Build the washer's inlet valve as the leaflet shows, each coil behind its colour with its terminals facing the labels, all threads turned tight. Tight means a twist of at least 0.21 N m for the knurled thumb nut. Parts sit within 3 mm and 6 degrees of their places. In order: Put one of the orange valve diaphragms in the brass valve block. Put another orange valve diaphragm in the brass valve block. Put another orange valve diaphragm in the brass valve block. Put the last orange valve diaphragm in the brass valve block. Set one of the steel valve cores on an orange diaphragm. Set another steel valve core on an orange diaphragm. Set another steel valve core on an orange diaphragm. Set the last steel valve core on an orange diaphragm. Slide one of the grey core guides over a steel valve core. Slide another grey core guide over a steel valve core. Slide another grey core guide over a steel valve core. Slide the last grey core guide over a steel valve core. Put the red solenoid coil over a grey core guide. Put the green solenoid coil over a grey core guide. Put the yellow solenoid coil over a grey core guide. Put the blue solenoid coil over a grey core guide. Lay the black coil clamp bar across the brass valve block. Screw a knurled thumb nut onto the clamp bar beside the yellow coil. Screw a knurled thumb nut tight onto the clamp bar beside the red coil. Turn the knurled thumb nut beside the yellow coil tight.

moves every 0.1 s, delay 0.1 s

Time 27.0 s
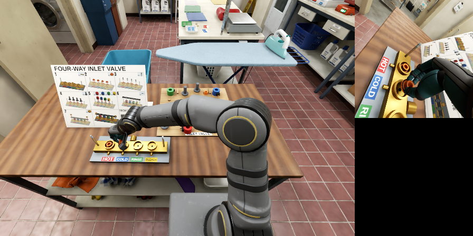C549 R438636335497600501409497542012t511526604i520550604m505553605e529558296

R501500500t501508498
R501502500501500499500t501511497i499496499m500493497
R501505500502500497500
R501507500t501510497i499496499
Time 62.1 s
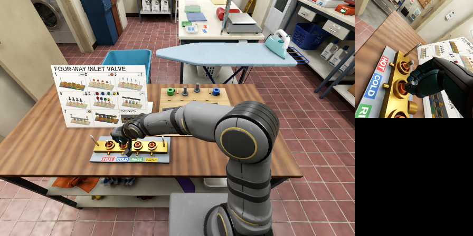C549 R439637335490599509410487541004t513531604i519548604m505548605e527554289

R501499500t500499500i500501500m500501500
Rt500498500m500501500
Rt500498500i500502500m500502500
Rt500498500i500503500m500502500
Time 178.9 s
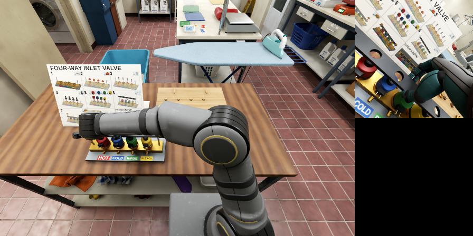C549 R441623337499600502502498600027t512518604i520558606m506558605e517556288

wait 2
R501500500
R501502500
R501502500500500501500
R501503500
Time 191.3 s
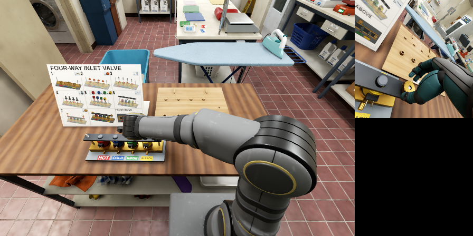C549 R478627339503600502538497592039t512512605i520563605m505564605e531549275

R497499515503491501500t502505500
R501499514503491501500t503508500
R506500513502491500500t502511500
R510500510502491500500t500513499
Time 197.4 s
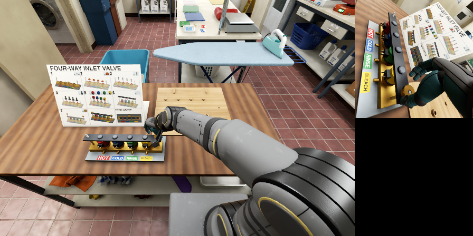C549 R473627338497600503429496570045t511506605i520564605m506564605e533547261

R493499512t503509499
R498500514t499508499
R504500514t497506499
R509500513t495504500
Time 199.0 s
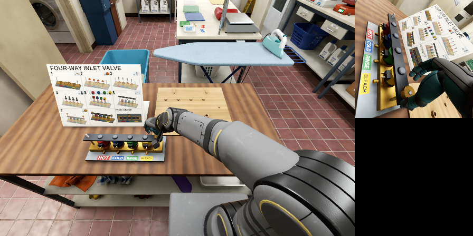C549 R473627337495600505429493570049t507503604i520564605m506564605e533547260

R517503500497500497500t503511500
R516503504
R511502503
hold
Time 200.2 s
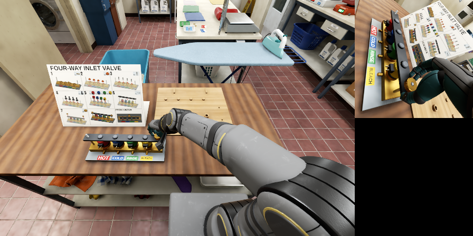C549 R477628336498600502429497570038t513513604i520564605m506564605e534547258

hold
hold
R505487502500503500500t500496500i500505500m500505500
R513477506500507500500
R533479517500519500500t500496500
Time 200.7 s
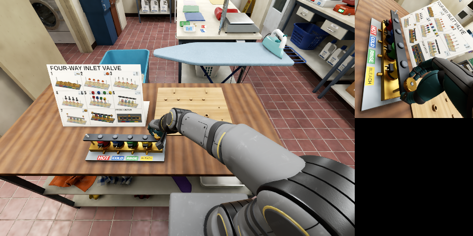C549 R477628336498600502429497571039t513513604i520565605m506565605e534547258

R555490528500531500500
R572505537500541500500
R581514541500546500500
R585519542500548500500
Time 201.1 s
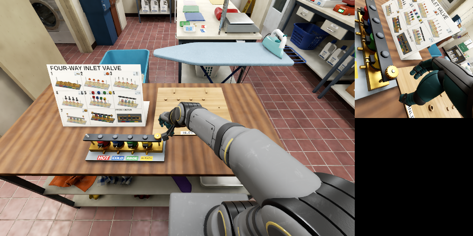C549 R490624343498600502450497586047t513510604i520569605m506569605e533547253

R585523541500548500500
R579524538500545499500
R571524534500541499500
R566522533501538500500
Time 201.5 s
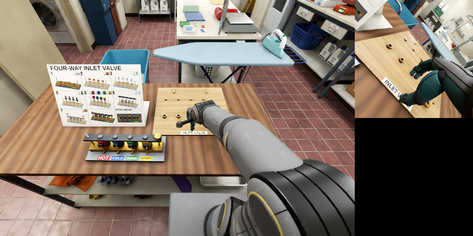C549 R515630355500600502497498600047t513509604i520569605m506569605e530547260

R567522535502540500500
R567524536503540500500
R557527531503534499500
R541527523502525499500
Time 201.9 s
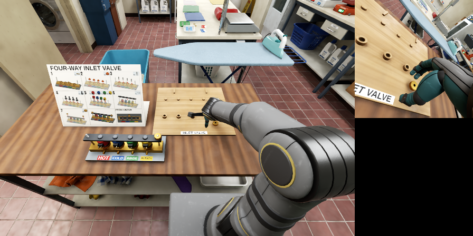C549 R535637364500600501537499593047t513509604i520569605m506569605e541548274

R523520513
R511512506501507499500
R504505502
hold
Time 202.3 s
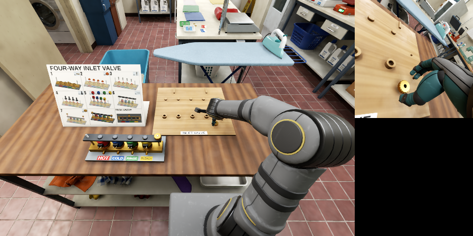C549 R546644370502600503556497583047t513509604i520569605m506569605e550553284

hold
hold
R500505500t500505500i500496500m500496500
R499510501t500511500i500490500m500490500
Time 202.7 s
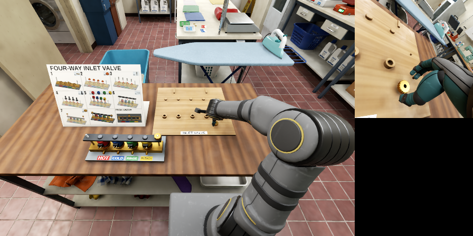C549 R546645370502600503557496582047t513509604i520569605m506569605e550553284

R499515501t500513500i500488500m500488500
R500515501t500502500i500499500m500499500
Rt500508499i499497500m500496499
R501506500t500502500i500496500m500496500
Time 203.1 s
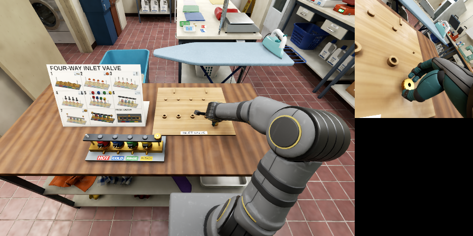C549 R546649370502600503557496582029t513519605i520561605m506561605e551554287

Rt500504499i500496499m500496499
Rt501508498i499495499m499495499
Rt501516495i499493498m499493497
Rt501516495
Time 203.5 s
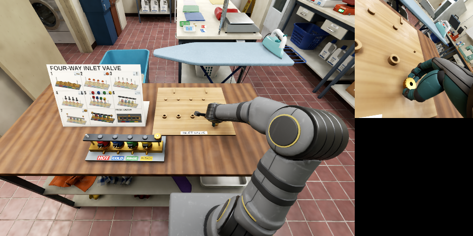C549 R546650370502600503557496582022t513522604i520557605m505557605e551555288

Rt501517495i499491498m500492497
R499498501
R496488502500497500500
R488477503500492501500m500491497
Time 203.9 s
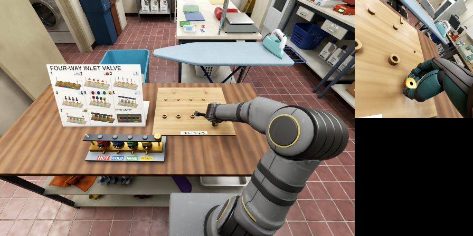C549 R546650370502600503557496582020t513524604i520557605m505557605e551555288

R470469505500480501500
R450468507500469500500
R433470507500459500500e497495490
R424472506500454500500
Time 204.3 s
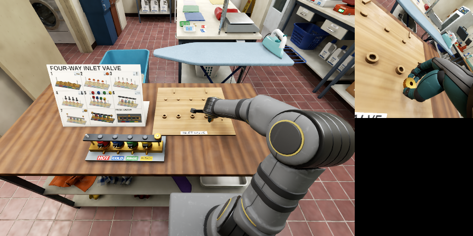C549 R536641372501600503539497592020t513524604i520556605m505557605e549552283

R421473501500452500500
R420474497500451501500
R419475491500451501500e528515516
R419476487500451501500e533522526
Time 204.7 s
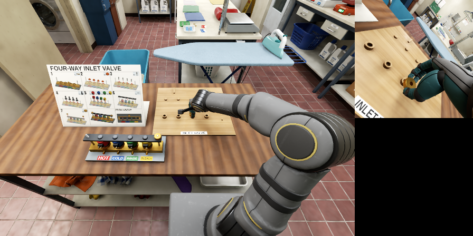C549 R512634372500600503490497599020t513524604i520556605m505557605e550552283

R420477482501451501500e532529534
R421478478501451501500
R423480473500451501500t501515496m500492498
R424482468500451501500
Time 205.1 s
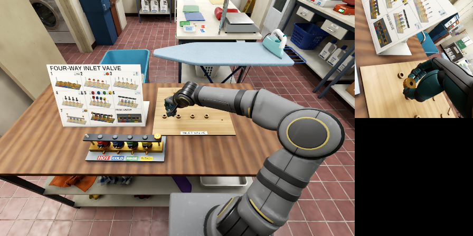C549 R487627367499600503442497582020t513524604i520556605m505557605e559559291

R425484464500451501500
R426486461500450501500t500514495i499493498m500493497
R428487458500450501500t500513496i499494498
R430488455500451500500t500512497i499494499m500494498e459538542
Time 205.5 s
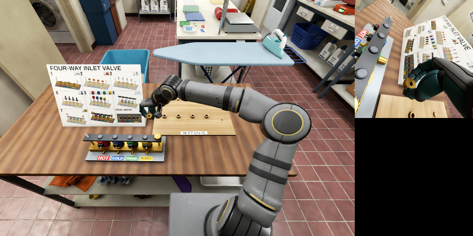C549 R464622356497600502409497542020t513523604i520556605m505556605e559570305

R433490453500452500500
R437492453500454500500t501515496i499493499m500493498
R449499460500462501500i499493498
R462505469499472501500t501512497i499494498m500494498
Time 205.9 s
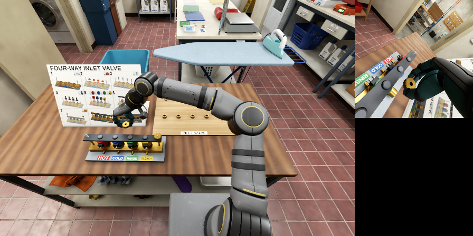C549 R444619343497600500400497493021t512523604i520556606m505557605e545581317

R478507481500484501500t501510497i499495498m500495498
R490505490500492500500t501509498i499496499
hold
Rt501512497i499494499m500494498
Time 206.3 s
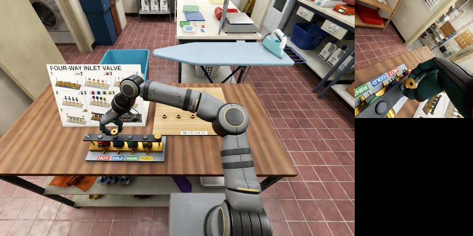C549 R436621336497600499403497474021t513523604i520556605m505557605e535586320

hold
hold
hold
Rt500511497i499495498m500495498
R501498500
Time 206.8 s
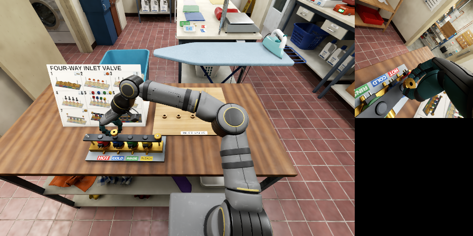C549 R436621336497600499404497474021t513523604i520556605m505557605e535586320

Rt500510497
Rt501512497
Rt501515496i499493499m500493498
Rt501517495i499492498m500492497
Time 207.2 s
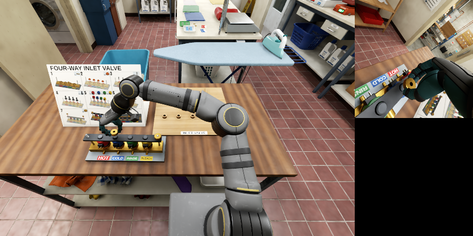C549 R436621336497600499403497474021t512523604i520556605m505557605e535586320

Rt501518494i499491498m500491497
Rt501516495
Rt501514496i499492498m500492497 B500501500
Rt501513496 B500509500
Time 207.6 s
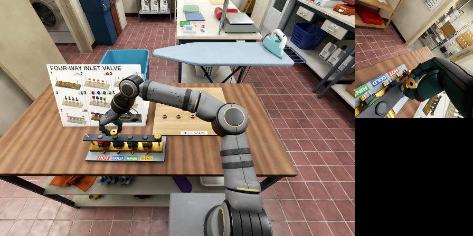C549 R436621336497600499403497474020t512523604i520556605m506557605e535586320

Rt501512497i499493499m500493498 B501524500
Ri499494499 B501541500
Rt501511497 B502552500
Rt501510497i499495498m499494498 B501556499
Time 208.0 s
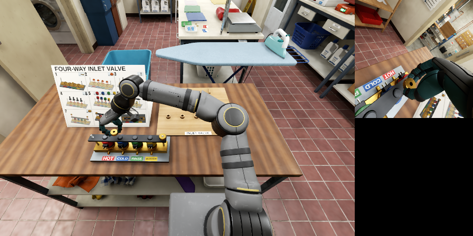C549 R435620336497600499403496474021t512523604i520556606m506557605e534586320

Rt501508498i499496499m499495499 B502552499
Rt501507499m500496499 B501541499
Rt501509498 B501525500
Rt501511498i500495499m500495498
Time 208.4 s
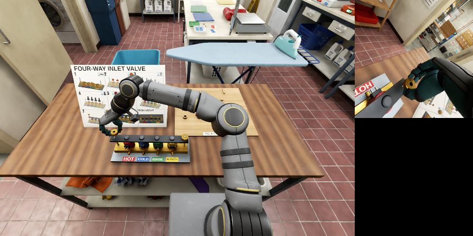C549 R436621336497600499403497474021t512522604i520556605m505557605e536586320

Rt501509498i500496499
Rt501508498m500496498
Rt501506499i499497499
Rm500497499
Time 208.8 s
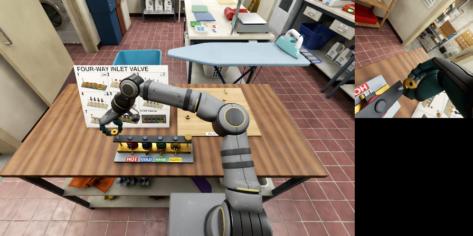C549 R436620336497600499403497474021t513522604i520556605m505556605e535586320

hold
Rt500509498
Rm500496499
hold
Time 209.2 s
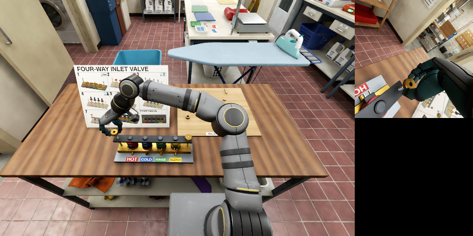C549 R436621336497600499403497474022t513522605i520556605m505557605e535586320

hold
R502502500
R502505499
R502507499
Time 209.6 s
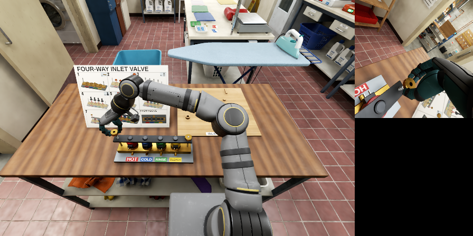C549 R436621336497600499403497474022t513522605i520556605m505557605e535586320

R501507499
R501508500
R501510500t500507498
R501512500
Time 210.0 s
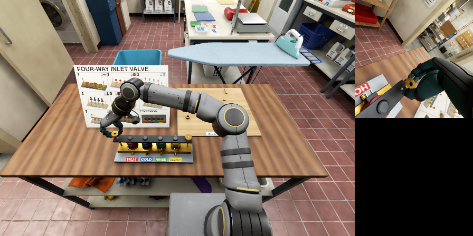C549 R436623336497600499403497474022t513522605i520556605m505557605e536586320

R501512500500503499500
R501509500500516499500t501509498i499496499
R501504500500533500500t501511497i499495499m500495498
R501501500501546500500t501513497m500494498e511451472
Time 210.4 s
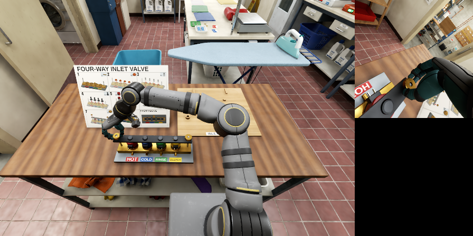C549 R436627336498600499402498481021t513522604i520556605m505556605e536586320

R501501499501553500500
R501501499500555500500i499495499
R501501499500556501500t501512497
R501501500500556501500t502511497m500495498e466451443
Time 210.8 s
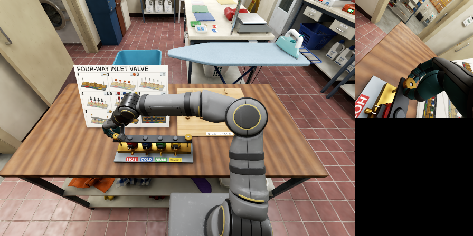C549 R436627336499600501406498534021t512523604i520556605m506557605e538570310

R501500500500554501500t502510498
R501499501500540501500t503509498i500496499
R501499501501524501500t503510497i500495498
R501499501501511501500t503511497m500493498
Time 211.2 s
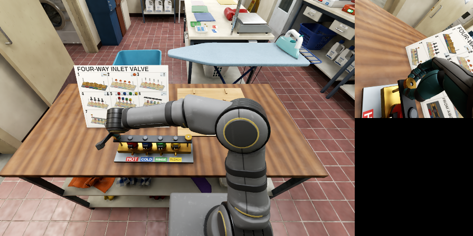C549 R436627336499600502435498576021t512523604i520556605m506557605e528557295

Rt502512497i499494499
Rt502515496i498493499m499492498
Rt502518495i498491498m499491497
R501500500t502517495i499492498
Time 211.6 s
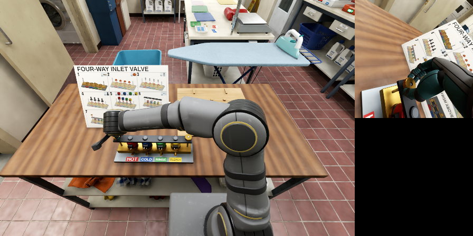C549 R436627336498600503440497580021t513523604i520556605m505556605e526556293

Rt501512497i499494498m500494498
Rt500504499i500498499m500498499
R501499500t500499500i500501500m500501500
Rt500498500i500501500m500501500
R500499501t500498500i500502500m500502500
R497499507t500498500i500502500m500502500
R492499512t500494500i500507500m500506500
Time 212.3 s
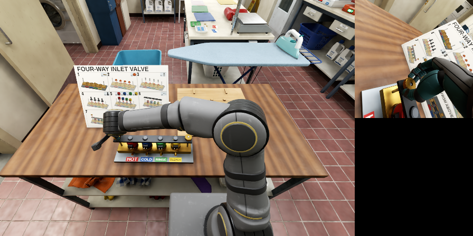C549 R436627336498600503440497580025t513521604i520558605m505558605e526556293

R489499510501497501500t500493500m500506500
R487499506501494502500t500495500
R486499503502492502500
R486499503502491502500t502504500
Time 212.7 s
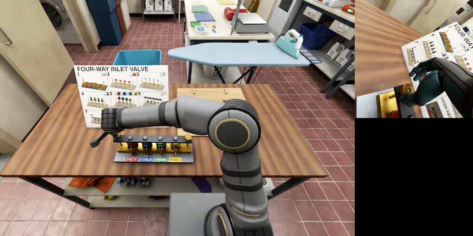C549 R433627338498600503437496578044t511507604i520565605m505564605e524558296

R487499506502491502500t502508500
R491499509502491502500t502511500
R496500512501491501500t500514499
R501500514501490501500t497515499
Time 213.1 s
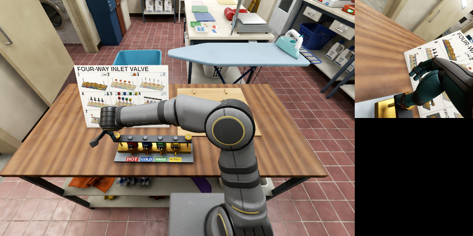C549 R429627339496600505430493572047t517505605i520565605m505565605e524560298

R506500514500490500500t494514499
R511500512500490500500t492511499
R514500509500490500500
R515500503500490500500t488500500
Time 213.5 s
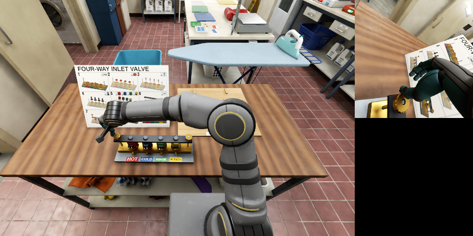C549 R430627342495600505424493564028t519524603i520565605m505565605e526562301

R513501496500490500500t489494501
R510501491500490500500t491491501
R506501487500491500500t495488502
R502500485500491500500t499486502
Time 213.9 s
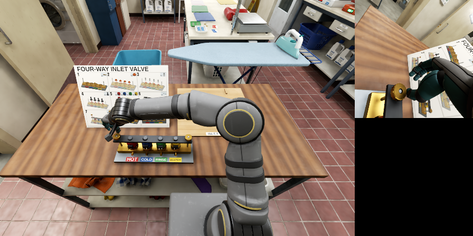C549 R433627342494600504418493556027t506525602i520565605m505565605e530563302

R497500484500490501500t503486502
R493500485500490501500t506488501
R489500488500490501500t509492501
R487500493500491500500t513497501
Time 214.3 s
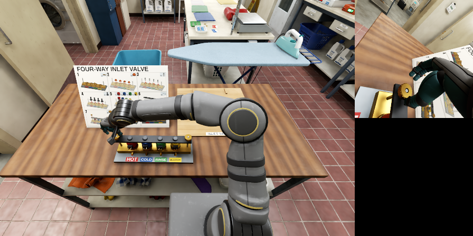C549 R432627338494600504412493548044t502508603i520565605m505565605e532563303

R486500498499491500500t513503501e495517516
R487499503499491500500t512508501e496519518
R491500508500490500500t507512500
R495500511500490500500t502515500
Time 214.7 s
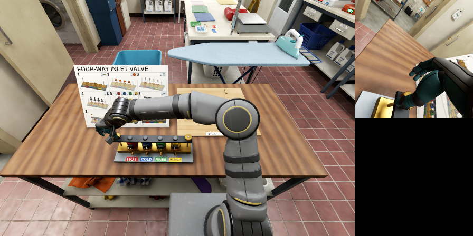C549 R428627337494600503408493539050t518502604i520565605m505565605e531567307

R500500512500490500500t499516500
R505500513500491501500t496513500
R510500512500491501500t492511500
R513500509501490501500t489506500
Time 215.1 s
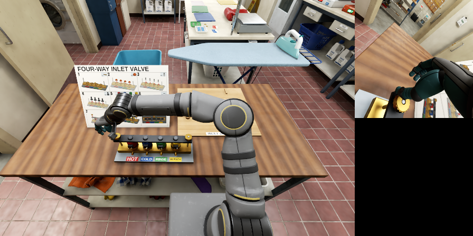C549 R428627339494600502405493530034t527518604i520565605m505565605e532572312

R515500503500490500500t487499501
R514500497500490500500t488492501
R512501492500490499500t486486502
R510500488500490500500t487480503
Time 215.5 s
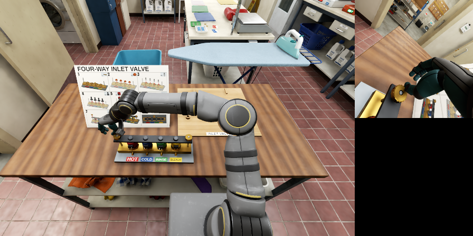C549 R431627340493600501402493521019t516533601i520565605m505565605e536575314

R507500485500490500500t490475503
R501500482500490500500t498474503
R495501484500490499500t505477502
R491501487500490500500t510485501
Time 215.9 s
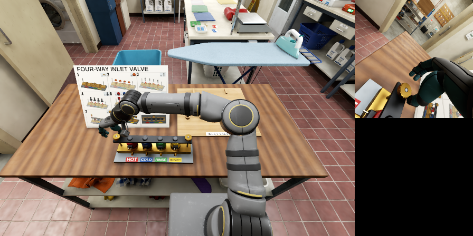C549 R432627336493600501401493511042t499510603i520565605m505565605e537577315

R489500493500491500500t511495501
R489500499500491500500t510503501
R489499503500491500500t508507501
R490499507500490500500t506512501
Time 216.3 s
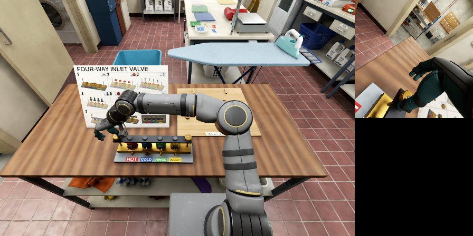C549 R429627334493600501400493501055t512497604i520565605m505565605e534580317

R494500510500490501500t501516500
R498500513500490501500t497519500
R503500513500490501500t494522500
R506500512500490501500t490523499
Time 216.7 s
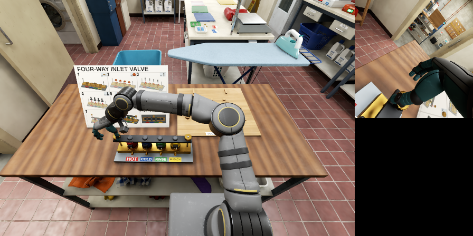C549 R427627336493600499401493491052t528499603i520565605m505565605e531584320

R509500509500490500500t486524499
R511500506500490500500t483523499
R510500502500490501500t480521499
R511500498501490500500t479517498
